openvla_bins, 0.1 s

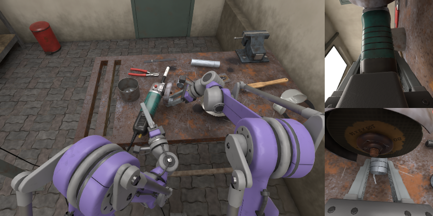R 35 -33 827, -67 28 69, 28 -76 58, 35. L -78 10 707, -39 -78 49, -3 54 84, 59. Camera 665, 0 -60 -80

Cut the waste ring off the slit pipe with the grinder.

128 128 128 128 128 128 0 130 128 130 128 128 126 159
